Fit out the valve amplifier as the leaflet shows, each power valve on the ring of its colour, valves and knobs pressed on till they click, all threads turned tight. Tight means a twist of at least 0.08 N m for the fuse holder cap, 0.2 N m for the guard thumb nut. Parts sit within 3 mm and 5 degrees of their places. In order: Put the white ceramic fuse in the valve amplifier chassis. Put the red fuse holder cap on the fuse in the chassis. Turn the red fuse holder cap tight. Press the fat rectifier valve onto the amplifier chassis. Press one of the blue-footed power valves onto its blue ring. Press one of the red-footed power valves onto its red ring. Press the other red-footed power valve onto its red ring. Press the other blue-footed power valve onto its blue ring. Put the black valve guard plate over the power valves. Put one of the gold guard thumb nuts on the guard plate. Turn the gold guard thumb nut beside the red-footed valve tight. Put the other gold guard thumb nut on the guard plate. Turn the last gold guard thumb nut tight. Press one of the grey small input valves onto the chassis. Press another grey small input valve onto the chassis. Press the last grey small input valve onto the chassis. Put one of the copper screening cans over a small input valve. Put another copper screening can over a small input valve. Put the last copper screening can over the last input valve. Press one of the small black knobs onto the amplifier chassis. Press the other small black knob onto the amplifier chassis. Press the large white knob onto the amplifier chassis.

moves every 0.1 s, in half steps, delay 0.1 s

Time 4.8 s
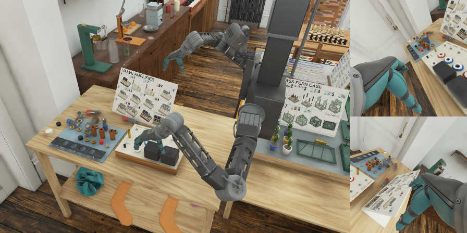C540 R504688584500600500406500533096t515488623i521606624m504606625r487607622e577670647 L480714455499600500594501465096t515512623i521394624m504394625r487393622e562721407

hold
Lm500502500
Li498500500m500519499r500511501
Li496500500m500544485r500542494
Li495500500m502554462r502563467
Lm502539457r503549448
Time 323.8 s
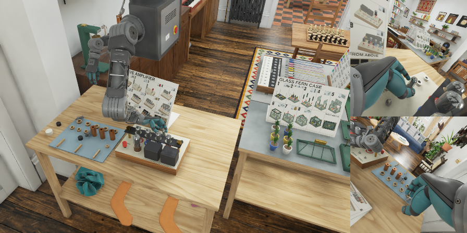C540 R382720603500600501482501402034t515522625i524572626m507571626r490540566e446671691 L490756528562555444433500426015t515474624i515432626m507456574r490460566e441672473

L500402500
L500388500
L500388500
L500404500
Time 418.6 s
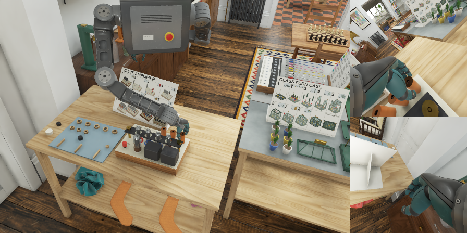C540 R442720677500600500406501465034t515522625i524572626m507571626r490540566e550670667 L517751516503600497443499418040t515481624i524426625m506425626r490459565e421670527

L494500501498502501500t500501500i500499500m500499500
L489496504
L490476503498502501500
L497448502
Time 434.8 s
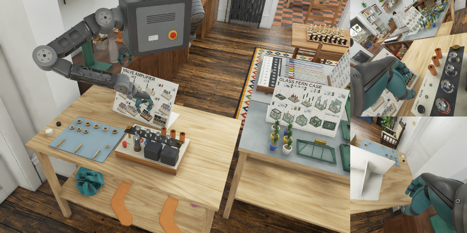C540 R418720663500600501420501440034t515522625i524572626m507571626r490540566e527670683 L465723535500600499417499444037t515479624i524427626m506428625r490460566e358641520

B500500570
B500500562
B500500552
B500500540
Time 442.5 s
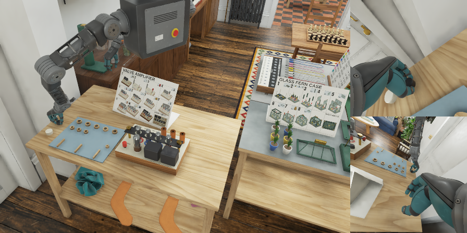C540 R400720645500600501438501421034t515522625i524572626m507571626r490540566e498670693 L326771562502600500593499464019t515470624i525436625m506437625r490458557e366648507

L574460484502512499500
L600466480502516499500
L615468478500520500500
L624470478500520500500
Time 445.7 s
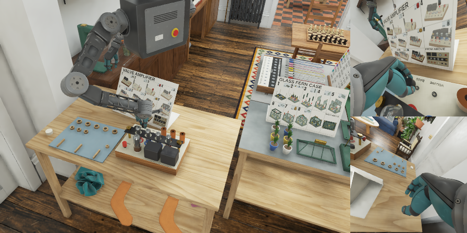C540 R400720645500600501438501421034t515522625i524572626m507571626r490540566e498670693 L462751535502600501542500409019t517470624i524435626m506437625r490457556e397655488

L501512502499500503500
L500512500t500479493m500509497
L500512500
L500510500
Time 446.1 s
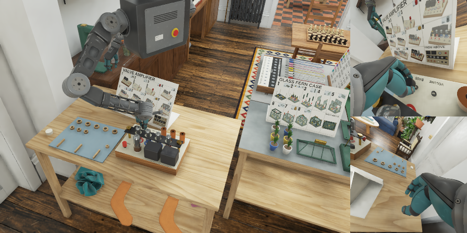C540 R400720645500600501438501421034t515522625i524572626m507571626r490540566e498670693 L461753535501600500542500409019t516470624i524435625m506437625r490457556e398656489

L500512500
L502512499
L502512499
L500510500
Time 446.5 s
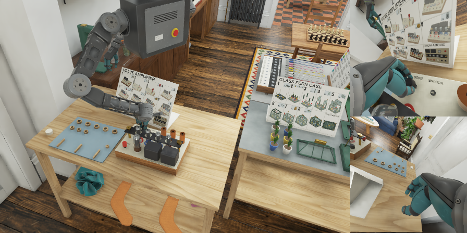C540 R400720645500600501438501421034t515522625i524572626m507571626r490540566e498670693 L462756535501600500542500409019t515470624i524435625m506437625r490457556e399657489

L500510500
L500512500
L500512500
L500512500
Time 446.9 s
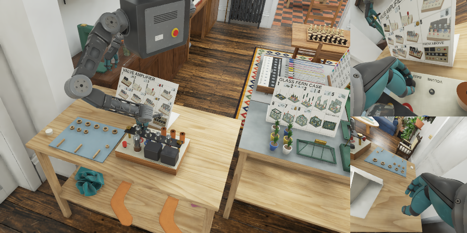C540 R400720645500600501438501421034t515522625i524572626m507571626r490540566e498670693 L462758535501600500542500409019t515470624i524435625m506437625r490457556e400658489

L500512500
L500512500
L500510500
L500508500
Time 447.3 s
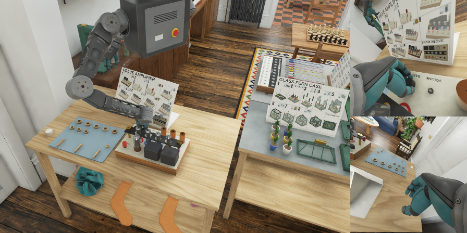C540 R400720645500600501438501421034t515522625i524572626m507571626r490540566e498670693 L462760535501600500542500409019t515470624i524435625m506437625r490457556e401659490

L500500500
hold
hold
hold
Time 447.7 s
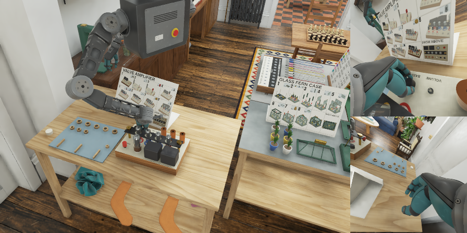C540 R400720645500600501438501421034t515522625i524572626m507571626r490540566e498670693 L462760535501600500542500409019t515470624i524436625m506437625r490457556e401659490

hold
hold
Lt502470488i497517494m500514494
Lt503465484i497520492m499516492
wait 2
L500504500
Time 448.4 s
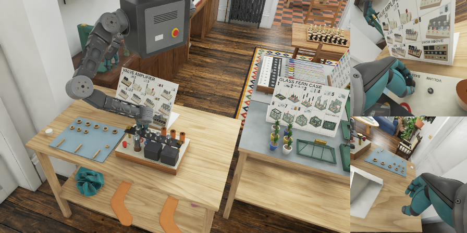C540 R400720645500600501438501421034t515522625i524572626m507571626r490540566e498670693 L462760535501600500542500409018t515469624i524436625m505437625r490457556e401659490

L498508501
L498510501
L498514501
L496518500
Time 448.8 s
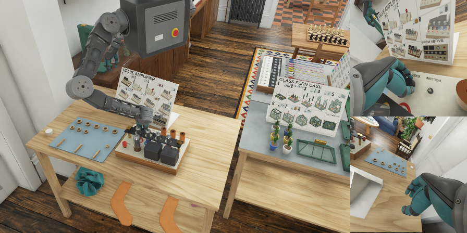C540 R400720645500600501438501421034t515522625i524572626m507571626r490540566e498670693 L462760535501600500542500409017t515469624i524436625m505438624r490457556e401660490

L496520500
L500498500t505465483i497519493m501516493
hold
hold
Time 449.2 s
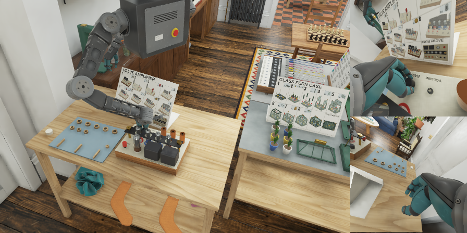C540 R400720645500600501438501421034t515522625i524572626m507571626r490540566e498670693 L462761535501600500542500409017t514469624i524436625m505438624r490457556e401660490

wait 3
Lt502480493i499511497m499509496
Lt500498500i500501500m500501500
Lt500502500i500498500m500498500
Lt500503500i499496500m501496500
Lt500509499i500491500m500491500r500501502
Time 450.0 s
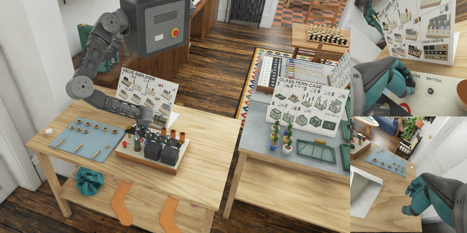C540 R400720645500600501438501421034t515522625i524572626m507571626r490540566e498670693 L462761535501600500542500409021t514472624i524435625m506436625r490457556e401660490

Lt501509500i500491500m500490501r500502506
Lt501505500i500497500m500495501r501503507
Lt501500500r500502506
Lt500499500m500501500r500501504
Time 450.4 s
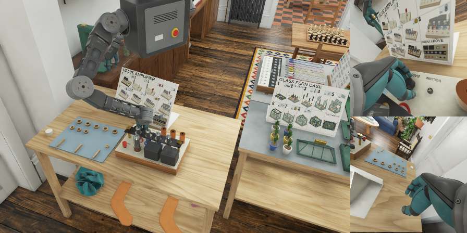C540 R400720645500600501438501421034t515522625i524572626m507571626r490540566e498670693 L462761535501600500542500409039t515480624i524426625m506427625r490459561e401660490

Lr500500503
hold
hold
L492500502499502498500t500509500i500491500m500491500
L485496506
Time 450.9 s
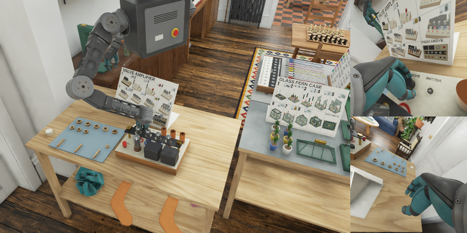C540 R400720645500600501438501421034t515522625i524572626m507571626r490540566e498670693 L462761535501600500542500409037t515479624i523428625m506427625r490460566e401660490

L485476506499502498500
L495452503t500502500
L495428499
L484420500500498500500
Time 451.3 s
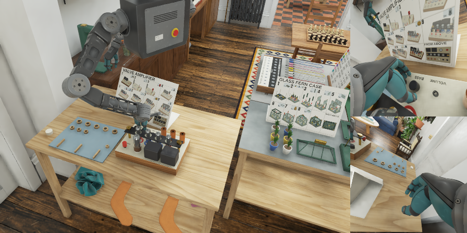C540 R400720645500600501438501421034t515522625i524572626m507571626r490540566e498670693 L460756536502600499541498409054t515488624i523419625m506419625r490460566e397656489

L464428503500496500500
L440446505501494502500
L412474505501492502500
L391498504500488500500
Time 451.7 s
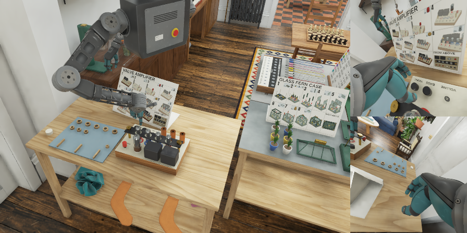C540 R400720645500600501438501421034t515522625i524572626m507571626r490540566e498670693 L453741536502600499543498410054t515488624i523419625m506418625r490460566e388646488

L379512504500486500500
L373518505501486502500
L373520505501486502500
L373520505500486500500
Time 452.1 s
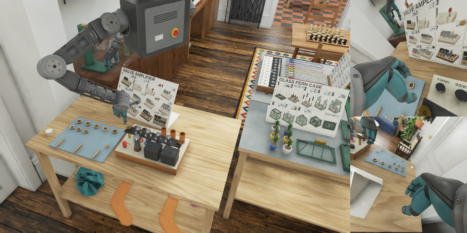C540 R400720645500600501438501421034t515522625i524572626m507571626r490540566e498670693 L428742537502600500551499414054t515488624i523419625m506418625r490460566e375635492

L373518505498488501500
L371518506498488501500
L371520506500486500500
L373520505501486502500
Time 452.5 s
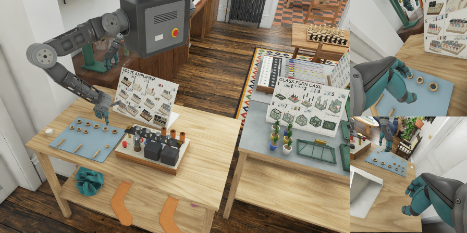C540 R400720645500600501438501421034t515522625i524572626m507571626r490540566e498670693 L402746539502600499559498419054t515488624i523419625m506418625r490460566e366625498

L373520505499486503500
L373518505498486501500
L373518505500486500500
L373518505500488500500
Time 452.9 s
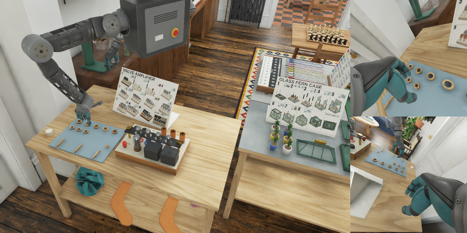C540 R400720645500600501438501421034t515522625i524572626m507571626r490540566e498670693 L375750540502600499567498426054t515488624i523419625m506418625r490460566e363619501

L373520505498488501500
L373518505499486503500
L373518505499486503500
L375520504498486501500
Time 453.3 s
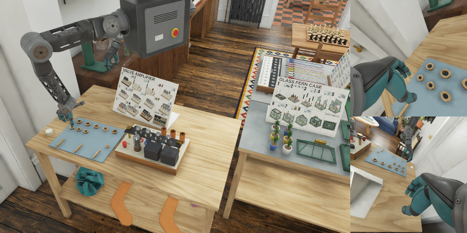C540 R400720645500600501438501421034t515522625i524572626m507571626r490540566e498670693 L348754541502600500573498432054t515488624i523419625m506418625r490460566e362619501

L383524506500488500500
L396530505500488500500
L420534503499490503500
L444536500499494503500
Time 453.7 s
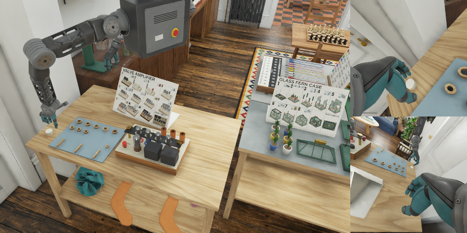C540 R400720645500600501438501421034t515522625i524572626m507571626r490540566e498670693 L324759542502600500579498439054t515488624i523419625m506418625r490460566e363628501

L471532498
L488526500
L497516499
L499506498500498500500
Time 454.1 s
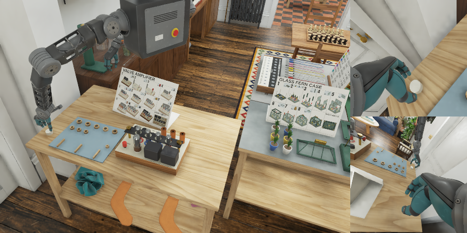C540 R400720645500600501438501421034t515522625i524572626m507571626r490540566e498670693 L316766543501600499581499441054t515488624i523419625m506418625r490460566e365638502

hold
hold
L502508503
L502516503
